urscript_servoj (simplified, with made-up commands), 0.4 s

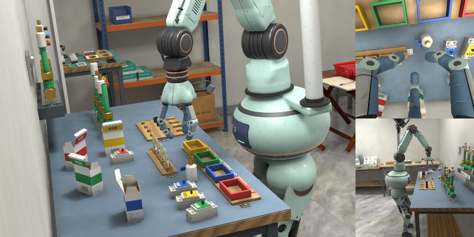R joints -33 23 116 -4 38 -17, 364 240 135, 0 0 -100, 59 81 0, 43, tips 0 -29 147, 26 15 147, -25 15 147. Torso joints 319. Base. Camera 672 1447 574, -23 -92 -30, -96 27 -8
servoj([-0.5847, 0.3965, 2.0232, -0.0748, 0.6606, -0.3030])
rq_move(178)
set_thumb([0.000, -0.029, 0.147])
set_index([0.026, 0.015, 0.147])
set_middle([-0.025, 0.015, 0.147])
set_torso([0.319])
set_base([0.000, 0.000, 0.0000])

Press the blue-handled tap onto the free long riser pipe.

servoj([-0.6526, 0.4771, 2.0011, -0.0763, 0.6005, -0.2266])
set_index([0.025, 0.015, 0.147])
set_middle([-0.025, 0.014, 0.147])
